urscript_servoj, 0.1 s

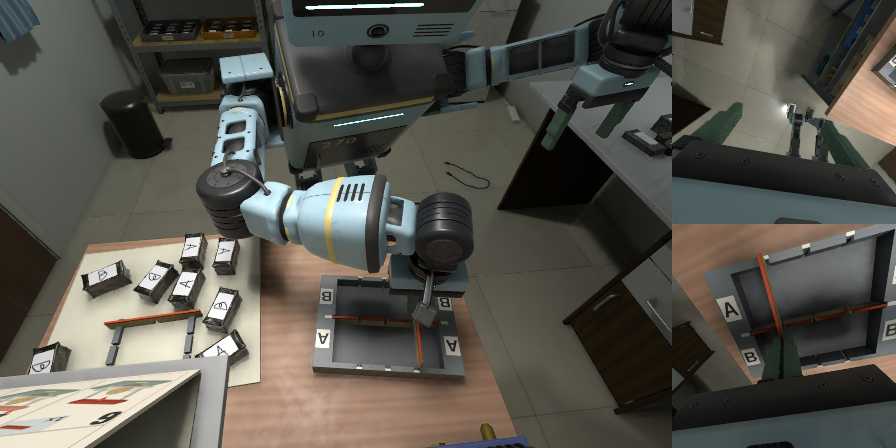R joints 131 15 -85 75 -87 97 -99, 589 -57 64, 0 0 -100, -34 -94 0, 2. L joints 160 54 -88 103 -62 113 -125, 449 294 248, 0 0 -100, 0 -100 0, 110. Torso joints 265. Base. Camera 810 -266 595, -63 19 -76, 29 96 0
servoj([2.2833, 0.2610, -1.4896, 1.3163, -1.5108, 1.6927, -1.7302]) # right
rq_move(250) # right
servoj([2.7880, 0.9497, -1.5417, 1.8030, -1.0877, 1.9727, -2.1826]) # left
rq_move(0) # left
set_torso([0.265])
set_base([0.000, 0.000, 0.0000])

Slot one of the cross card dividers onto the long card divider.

servoj([2.2711, 0.2672, -1.4952, 1.3299, -1.5189, 1.6812, -1.7156]) # right
rq_move(255) # right
set_base([0.000, 0.000, -0.0001])
